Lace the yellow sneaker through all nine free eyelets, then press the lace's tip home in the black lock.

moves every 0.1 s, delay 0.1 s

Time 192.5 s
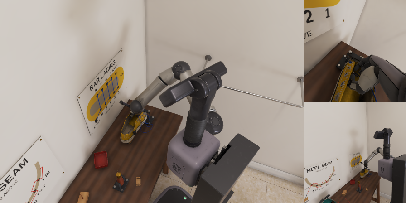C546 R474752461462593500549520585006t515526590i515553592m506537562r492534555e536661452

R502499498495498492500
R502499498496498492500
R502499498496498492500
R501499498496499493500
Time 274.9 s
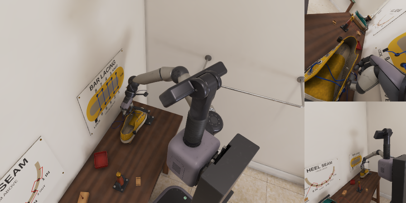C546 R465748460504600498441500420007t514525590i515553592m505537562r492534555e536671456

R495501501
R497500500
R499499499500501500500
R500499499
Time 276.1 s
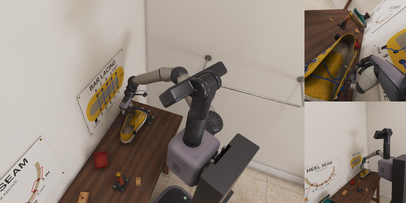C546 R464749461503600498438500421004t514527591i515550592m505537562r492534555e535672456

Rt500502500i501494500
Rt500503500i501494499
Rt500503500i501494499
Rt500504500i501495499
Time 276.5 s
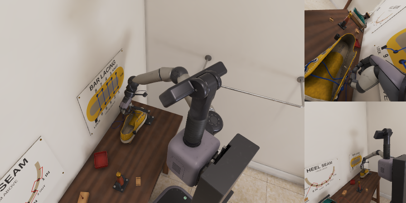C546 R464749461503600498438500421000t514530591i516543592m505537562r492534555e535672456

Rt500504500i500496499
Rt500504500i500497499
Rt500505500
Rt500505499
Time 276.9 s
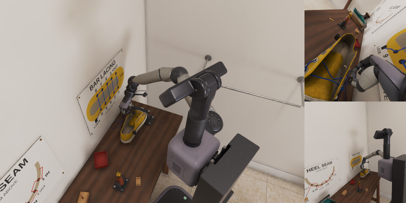C546 R464749461503600498438500421000t514532592i516542592m505537562r492534555e535672456

Rt501504497i501496497
Rt502509494i503490493m500500498r500500498
Rt502511492i503488491m500500497
R501499498502500502500t501508496i502492495r500500497
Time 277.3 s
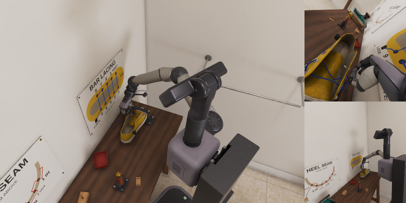C546 R464749461503600498438500421000t514533591i516541592m506537560r492534554e535672456

R504498497504500506500m500500497
R505498496505500508500r500500498
Rm500500497r500500498
Rr500500498
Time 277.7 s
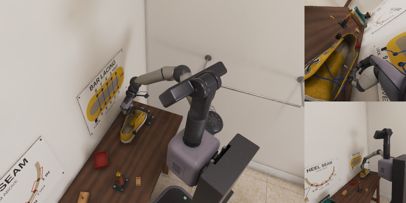C546 R465749460496600502438499421000t514533591i516541592m506537557r492534552e540669457

Rm500500497r500500498
Rr500500498
Rm500500498r500500498
Rm500500498r500501498
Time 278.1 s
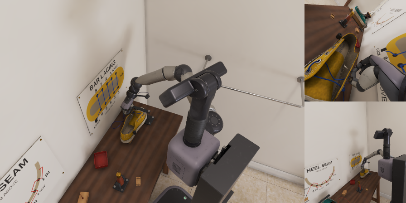C546 R465749460495600503438499421000t514533591i516541592m506537555r492534549e540669457

Rm500501498
hold
Rr500501499
hold
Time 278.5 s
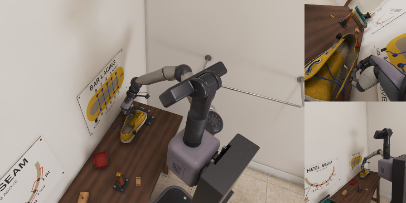C546 R465749460495600503438499421000t514533591i516541592m506538553r492535547e540669457

hold
Rt501507496
Rt501503497i501498497m500499502r500500502
Rt500497499i499506499m500499504r500498505
Rt500494499i499511500m500499508r500497506
Rt500494500i498511500m500500508r500498506
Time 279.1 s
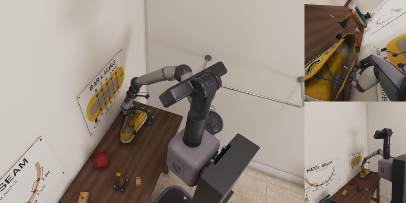C546 R465749460495600503438499421000t514531590i516546591m506537557r492534551e540669457

Ri499507501m500498504r500500504
Rm499500502
Ri500500501m499500501
Ri500499500
hold
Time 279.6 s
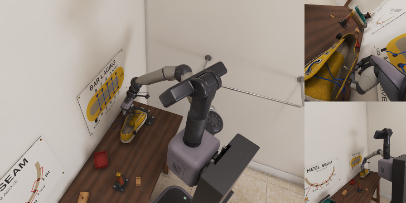C546 R465749460495600503438499421005t514527590i515553592m505536562r492534555e540669457

hold
hold
R500497499
R500493499
R500488499
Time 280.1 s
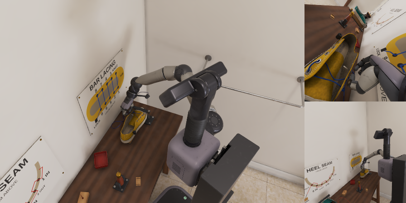C546 R465748460495600503438499421005t514526590i515552592m505536562r492534555e540669457

R500484499
R502483498501499503500
R507487497501498509500
R512492497502498516500
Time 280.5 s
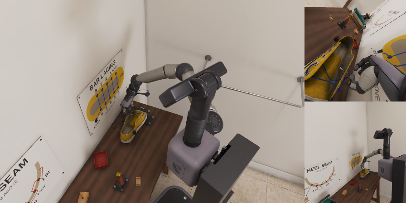C546 R466743460492600503439497421005t514526590i515552592m505536562r492534555e543666458

R516496497503497520500
R516498496503497520500
R513498496502498516500
R508499497501499511500
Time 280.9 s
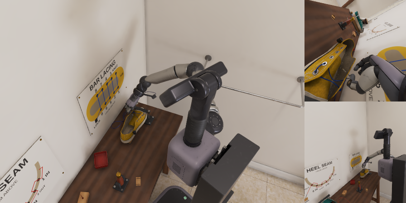C546 R470742459469595506443486419005t514526590i515552592m505536562r492534555e558669461

R504499498501499506500
hold
R500500499
hold
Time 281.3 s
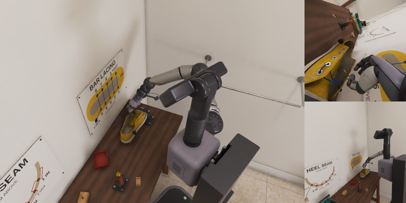C546 R471742459464593506445484418005t514526590i515552592m505536562r492534555e561670462

hold
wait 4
R501504497496495501500
R502508496492491501500
R502513496491489501500
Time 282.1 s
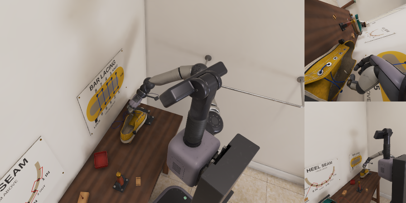C546 R471743458464593500449480416005t514526590i515552592m505536562r492534555e561673463

R500514496492490501500
R497514496
R495511497
R496507498
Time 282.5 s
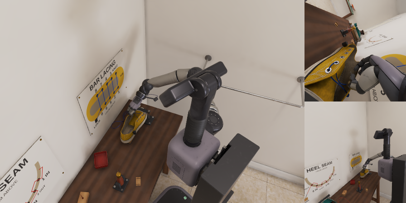C546 R471748457463593491457474414005t514526590i515552592m505536562r492534555e557679464

R498503498
hold
Rt500504500i500496500
R500499499t500505500i500495500
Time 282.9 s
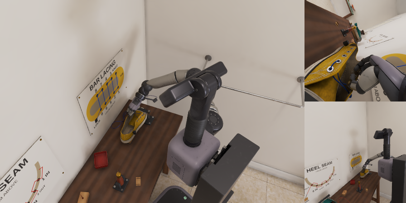C546 R470749457463592491457474414004t514527590i515552592m505536562r492534555e556679464

Ri501495500
Rt500503500i501494500
Rt500502500i501495499
Rt500502500i500495499
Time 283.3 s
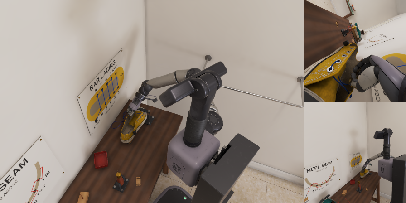C546 R470749457463592491457474414000t514532591i516545592m505536562r492534555e556679464

Rt500503500
Rt500499500i500499500
Rt502508494i502492494m500500499r500500499
Rt503517488i504484487m500500497r500500497
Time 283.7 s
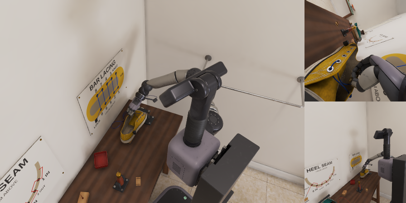C546 R470749457463592491457474414000t515532590i516543592m505536562r492534555e556679464

Rt504522483i505480482
Rt503518488i504483486m500500497
Ri504483487m500500497r500500498
Rt504519487r500500498
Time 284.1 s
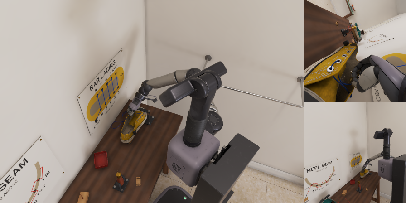C546 R470749457463592491457474414000t514533590i516542591m505536558r492534552e556679464

Rt504519486i504483486m500500497r500500498
Rt504520485i504482485r500500498
hold
Rt505521484i505482484m500501498r500501498
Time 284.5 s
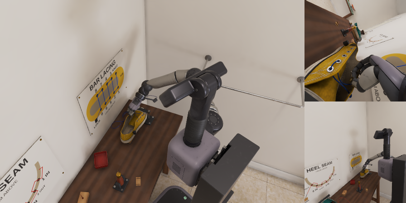C546 R470749457463592491457474414000t514533590i516542591m505536555r492534550e556679464

hold
Rt505522482i505481482
hold
Rm500501499r500501499
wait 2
R502499498499501497500
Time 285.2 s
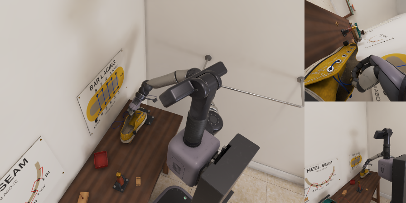C546 R470749457463592491457474414000t514533591i516542591m505538553r492535548e556679464

R503499497498502495500
R505500496498503493500
R506500495497503493500
R506499496497503492500
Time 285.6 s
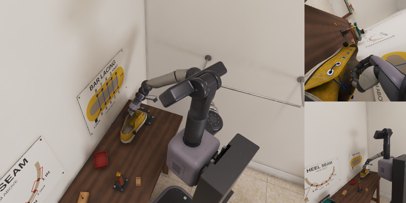C546 R472749456469595489452475416000t514533591i516542591m505538553r492535548e556678463

R505498496495502490500
R505495496492500483500
R506493496489498477500
R506489497484498472500
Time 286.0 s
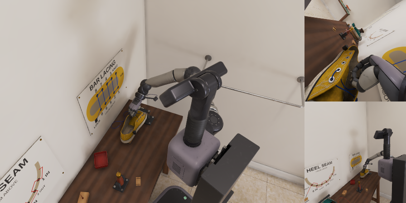C546 R475748455487597481447477418000t514533591i516542591m505538553r492535548e551676462

R506488498481499471500
R504486499477501472500
R504485499474502473500
R504481499473503475500
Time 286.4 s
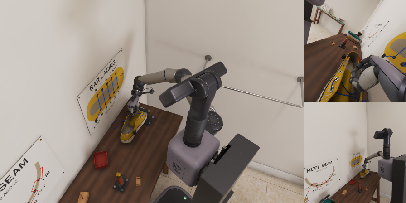C546 R477744454519588456439475425000t514533591i516542591m505538553r492535548e538680459

R508477499474503477500
R517466500477503482500
R527455500480503487500
R534446500482503491500
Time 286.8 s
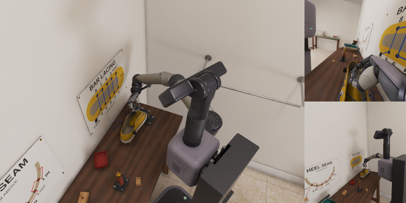C546 R483732454535565432430470436000t514533591i516542591m505538553r492535548e537684459

R537443499484503493500
R537442499486503495500t506522481i505481483r499501499
R536442499487503497500
R536442499488503499500
